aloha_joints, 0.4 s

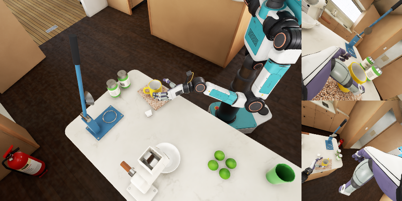R joints 143 5 -80 59 -84 107 -124, 448 51 620, 0 0 -100, 100 0 0, 93, tips 15 -10 122, 21 103 119, 4 105 123, -13 105 119, -28 101 98. L joints 12 18 -12 109 -6 -38 111, 622 179 103, 76 -62 -20, -62 -78 5, 93, tips 15 10 122, 21 -103 119, 4 -106 123, -12 -106 120, -28 -101 99. Torso joints 462. Camera 637 809 918, 4 -56 -83, -99 7 -10
[0.207, 0.320, -0.203, 1.894, -0.097, -0.661, 1.934, 1.00, 0.015, 0.010, 0.122, 0.021, -0.103, 0.119, 0.004, -0.106, 0.123, -0.012, -0.106, 0.120, -0.028, -0.101, 0.099, 2.490, 0.088, -1.390, 1.023, -1.465, 1.865, -2.169, 1.00, 0.015, -0.010, 0.122, 0.021, 0.103, 0.119, 0.004, 0.105, 0.123, -0.013, 0.105, 0.119, -0.028, 0.101, 0.098, 0.462]

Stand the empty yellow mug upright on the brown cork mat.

[0.233, 0.433, -0.171, 2.085, 0.024, -0.853, 1.936, 1.00, 0.015, 0.010, 0.122, 0.021, -0.103, 0.119, 0.004, -0.105, 0.122, -0.012, -0.106, 0.120, -0.028, -0.101, 0.099, 2.489, 0.089, -1.391, 1.026, -1.465, 1.865, -2.168, 1.00, 0.015, -0.010, 0.122, 0.021, 0.103, 0.119, 0.004, 0.105, 0.123, -0.013, 0.105, 0.119, -0.028, 0.101, 0.098, 0.462]
